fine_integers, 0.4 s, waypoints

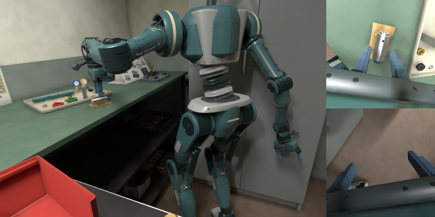R -156 -444 494, -27 -21 -94, -96 -5 29, 110. L 175 504 968, 12 2 -99, 98 17 12, 39. Base. Camera -726 567 1181, 87 -36 -34, -40 -91 -5
-15562,-44429,49382,20537,-18902,-837,11000,17519,50399,96798,19752,23385,1402,3879,0,0,0

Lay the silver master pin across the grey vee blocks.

-15554,-44422,49386,20538,-18903,-834,11000,17974,50378,93853,19800,23440,1324,3879,-11,5,0
